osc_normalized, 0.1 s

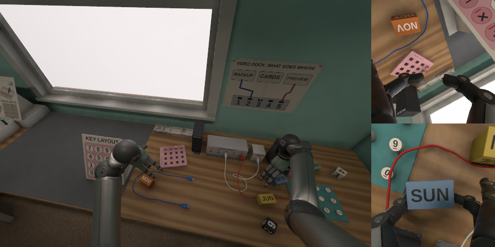R 499 -487 793, -29 -2 -96, -26 96 5, 65, tips 0 -46 145, 23 85 142, 0 37 138, -23 78 145. L 522 204 959, 48 7 -87, 57 73 37, 29, tips 0 24 129, 23 -101 131, 0 -22 131, -23 -103 129. Base. Head 0 44. Camera 137 -2 1554, 72 0 -70, 0 -100 0

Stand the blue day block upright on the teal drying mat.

[0.009, 0.005, 0.024, 0.052, -0.088, 0.026, 0.20, 0.000, 0.000, 0.000, 0.000, -0.008, 0.004, 0.000, 0.000, 0.000, 0.000, 0.000, 0.000, 0.000, 0.000, 0.000, 0.000, 0.000, 0.000, 0.54, 0.000, 0.000, 0.000, 0.000, 0.000, 0.000, 0.000, 0.000, 0.000, 0.000, 0.000, 0.000, 0.000, 0.000, 0.000, 0.000, 0.000]
